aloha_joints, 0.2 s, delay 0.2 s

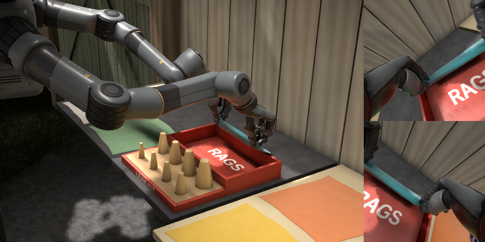R joints 43 56 -43 82 58 -52 19, 703 -309 105, 0 0 -100, 98 22 0, 0, tips 16 38 125, 24 51 125, 6 51 124, -14 43 56. L joints 81 9 -87 63 47 -73 95, 661 -119 105, 0 1 -100, -97 -23 0, 0, tips 17 -41 122, 24 -56 125, 6 -54 125, -14 -43 56. Torso joints 667. Base. Camera 113 -1460 722, 27 87 -40, 95 -30 0
[1.414, 0.151, -1.526, 1.093, 0.828, -1.278, 1.658, 0.00, 0.017, -0.041, 0.122, 0.024, -0.056, 0.125, 0.006, -0.054, 0.125, -0.014, -0.043, 0.056, 0.746, 0.979, -0.759, 1.440, 1.013, -0.912, 0.327, 0.00, 0.016, 0.038, 0.125, 0.024, 0.051, 0.125, 0.006, 0.051, 0.124, -0.014, 0.043, 0.056, 0.667, 0.000, 0.000, 0.000]

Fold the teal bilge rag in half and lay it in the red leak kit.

[1.394, 0.155, -1.566, 1.157, 0.822, -1.289, 1.727, 0.00, 0.019, -0.056, 0.116, 0.023, -0.047, 0.121, 0.006, -0.044, 0.121, -0.014, -0.043, 0.056, 0.656, 1.024, -0.748, 1.525, 0.981, -0.874, 0.364, 0.00, 0.019, 0.061, 0.116, 0.023, 0.039, 0.121, 0.006, 0.042, 0.120, -0.013, 0.043, 0.056, 0.666, 0.000, 0.000, 0.000]
